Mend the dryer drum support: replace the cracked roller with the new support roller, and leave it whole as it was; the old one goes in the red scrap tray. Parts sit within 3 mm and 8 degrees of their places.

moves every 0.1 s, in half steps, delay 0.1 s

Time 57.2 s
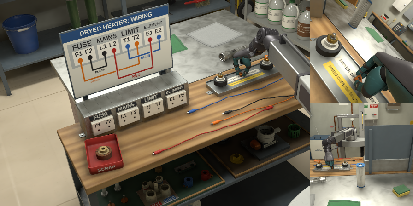C535 R572742646500600500433500574013t515533621i523560622m506562622r492529570l484530560e598694603

hold
hold
Rr500500497l500501499
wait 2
R502494500
R502484500
R500472502t501510497r500501498
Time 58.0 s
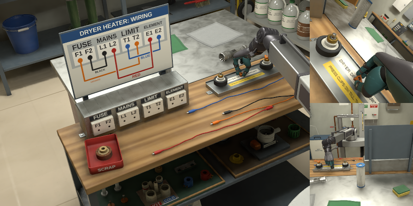C535 R572742646500600500433500574013t515533622i523560622m507562623r492528565l483531556e598693603

R500462502
R500448500
R498436500
R488432493500502500500
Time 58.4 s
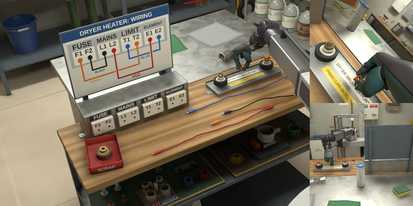C535 R572733646500600500433500574012t515533622i523560622m507562623r492528564l483531556e598686603

R477438485500506500500
R459460474500510500500
R446480465500514500500
R440496459500516500500
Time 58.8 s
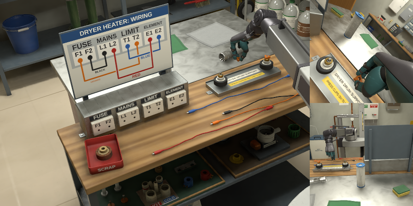C535 R567720642500600500436500577012t515533622i523560622m507562623r492529564l483531556e593675599

R440502459500518500500
R440504461500516500500
R444506463500514500500
R459512472500512500500
